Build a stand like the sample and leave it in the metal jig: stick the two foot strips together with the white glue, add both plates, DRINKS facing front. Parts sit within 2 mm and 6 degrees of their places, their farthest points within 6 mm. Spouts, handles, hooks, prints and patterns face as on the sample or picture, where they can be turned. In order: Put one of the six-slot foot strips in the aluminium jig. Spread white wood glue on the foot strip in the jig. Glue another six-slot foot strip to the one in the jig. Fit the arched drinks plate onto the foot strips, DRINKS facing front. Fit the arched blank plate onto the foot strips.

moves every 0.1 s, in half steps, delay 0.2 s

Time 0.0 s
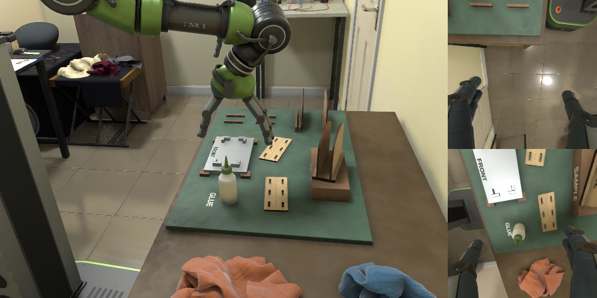C530 R501603438500600500597500476126t500425646i512574647m488574647e436521422 L506603589500600500403500524126t500575645i512426647m488426647e447529546

R496498499 L497498497
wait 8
R499498499501500499500t500501500i500499500m500499500 L498496496t500499500i500501500m500501500
R514496499505494488500t500509500i500491500m500491500 L506496484499506499500t500491500i500509500m500509500
R533494500510488477500t500512500i500488500m500488500 L520496466497514497500t500488500i500512500m500512500
R563490490518478457500t500511500i500489500m500489500 L539496436496528496500t500489500i500511500m500511500
R588488474525468439500t500510499i500490499m500490499 L559494408494538495500t500489500i500511500m500511500
R601482445526460424500t500511500i500489500m500489500 L569494387493546493500t500489500i500511500m500511500
R595478416521456417500t500511500i500489500m500489500 L573492377491550492500t500489500i500511500m500511500
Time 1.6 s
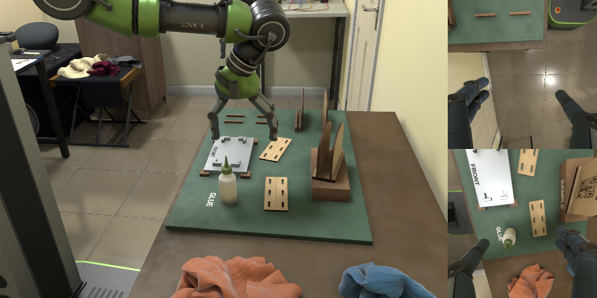C530 R508603437514599506598488482106t500438646i512561647m488561647e434522421 L510603583501600498405501533107t500563646i512439647m488439647e448529544

R579470391513456414500t500512500i500488500m500488500 L568492371490554493500t500489500i500511500m500511500
R559464375503456416500t500511500i500489500m500489500 L566492368488556492500t500489497i500511496m500511496
R534460364490458421500t500511500i500489500m500489500 L558492364488556492500t500489493i500511492m500511492
R513458358482460427500t500511500i500489500m500489500 L554492363488556492500t500489489i500510490m500510490
R493458356474462433500t500504500i500497500m500497500 L548490360490558493500t500493499i500505499m500505499
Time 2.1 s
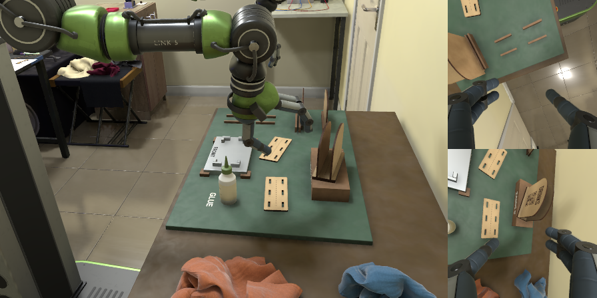C530 R527597417561573530575434508069t500456646i512543647m488543647e420534409 L526602556504599490426509566068t500543643i512459643m488459643e454528532

R477458355466466439500t500513498i500490499m500490499 L544490359490558493500t500499497i500502497m500502497
R460460356460470445500t500502500i500498500m500498500 L535488357491558495500t500496499i500503499m500503499
R446462360457474453500t500512498i500490499m500490499 L531488355491558495500t500488495i500509497m500509497
R434466365454476458500t500498500i500501500m500501500 L524488354491560495500t500499499i500499500m500499500
R424468372449480464500i500501500m500501500 L517488353491560495500t500495498i500504498m500504498
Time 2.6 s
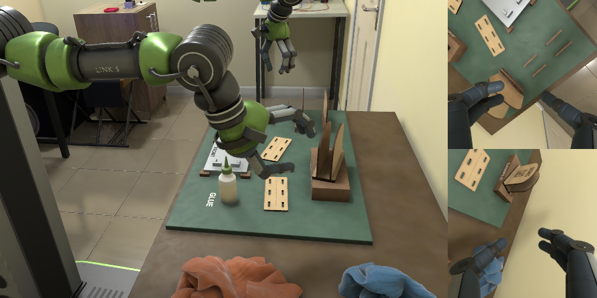C530 R525589392578553534541416536050t500467645i512534647m488534647e406541403 L535601530502599483454516587053t500536637i512465638m488465638e456527523

R416472375446482470500t500495501 L511488354490560496500t500506498i500497497m500497497
R408472381445486474500 L507488352491560495500t500500499i500500499m500500499
R401474386445488480500 L501488353493562496500t500505499i500496500m500496500
R395476392444490484500 L495486353493562496500t500503499i500498499m500498499
R390478398444494490500 L487486353494562497500
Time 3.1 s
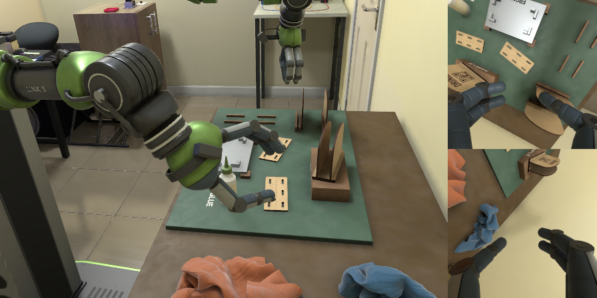C530 R508582364585545527514431571051t500465645i512534646m488534646e387547403 L539599498496597477498523597050t500533635i512467636m488467636e457526509

R386478402444496493500 L483486355494562495500
R381478408445498499500 L477486355494564495500
R378480414445500501500 L473484354494564495500
R374482419446504506500 L467482354497566494500
R372484424449506508500 L462482358497566494500
